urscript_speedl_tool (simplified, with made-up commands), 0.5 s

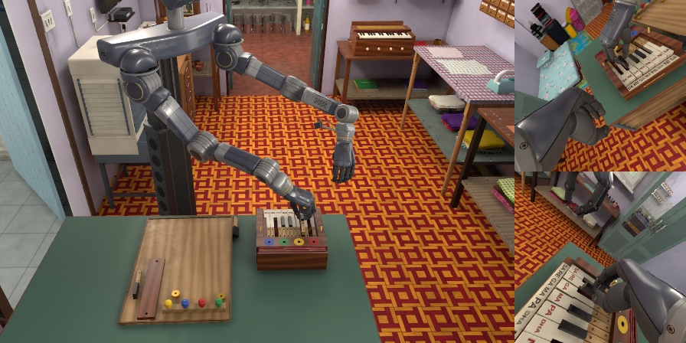R 157 950 1118, 7 100 -1, 100 -7 1, 6, tips 15 36 124, 24 58 125, 7 57 126, -10 42 56, -22 41 51. L 293 899 1283, -7 99 12, 3 -12 99, 20, tips 15 -29 124, 21 -64 125, 4 -64 126, -12 -65 122, -28 -67 109. Base. Camera 1890, 0 56 83, 100 0 0

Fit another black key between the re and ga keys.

right: speedl(in_tool([0.001, -0.001, 0.013, -0.01, -0.01, -0.03]), a=5)
right: rq_move(255)
right: set_thumb([0.000, 0.000, 0.000])
right: set_index([0.000, 0.000, 0.000])
right: set_middle([0.000, 0.000, 0.000])
right: set_ring([0.000, 0.000, 0.000])
right: set_little([0.000, 0.000, 0.000])
left: speedl(in_tool([0.000, 0.000, 0.000, 0.00, 0.00, 0.00]), a=5)
left: rq_move(203)
left: set_thumb([0.000, 0.000, 0.000])
left: set_index([0.000, 0.000, 0.000])
left: set_middle([0.000, 0.000, 0.000])
left: set_ring([0.000, 0.000, 0.000])
left: set_little([0.000, 0.000, 0.000])
set_base([0.000, 0.000, 0.000])
